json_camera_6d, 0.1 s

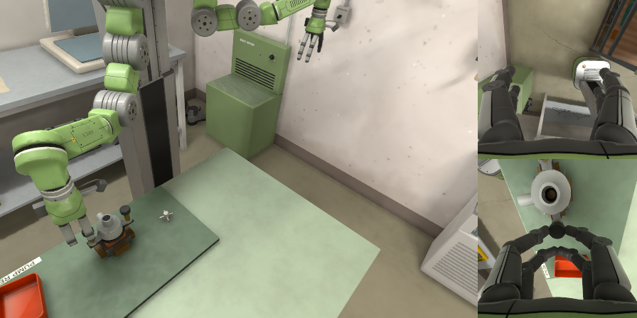R -384 179 699, -8 75 66, 61 56 -56, 20, tips 19 -18 147, 18 18 147, -18 6 142, -18 -6 143. L 308 -461 1267, -8 75 65, -52 53 -67, 126, tips 18 74 147, 18 -74 147, -18 -74 147, -18 74 147. Base. Camera 745, 8 -75 -65
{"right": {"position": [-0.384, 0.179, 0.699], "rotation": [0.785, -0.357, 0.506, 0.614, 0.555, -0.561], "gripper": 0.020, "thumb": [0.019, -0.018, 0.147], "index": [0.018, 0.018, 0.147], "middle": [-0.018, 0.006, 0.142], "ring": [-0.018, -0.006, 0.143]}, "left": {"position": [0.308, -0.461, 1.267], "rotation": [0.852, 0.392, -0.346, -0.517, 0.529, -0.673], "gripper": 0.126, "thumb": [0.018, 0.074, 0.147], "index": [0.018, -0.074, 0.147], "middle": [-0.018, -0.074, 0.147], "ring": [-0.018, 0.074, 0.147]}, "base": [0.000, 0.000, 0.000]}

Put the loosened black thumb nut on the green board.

{"right": {"position": [-0.376, 0.183, 0.695], "rotation": [0.358, -0.594, 0.721, 0.930, 0.292, -0.221], "gripper": 0.005, "thumb": [0.019, -0.002, 0.140], "index": [0.018, -0.002, 0.138], "middle": [-0.018, -0.002, 0.138], "ring": [-0.018, 0.003, 0.138]}, "left": {"position": [0.308, -0.461, 1.266], "rotation": [0.852, 0.391, -0.347, -0.517, 0.530, -0.673], "gripper": 0.126, "thumb": [0.018, 0.074, 0.147], "index": [0.018, -0.074, 0.147], "middle": [-0.018, -0.074, 0.147], "ring": [-0.018, 0.074, 0.147]}, "base": [0.000, 0.000, 0.000]}
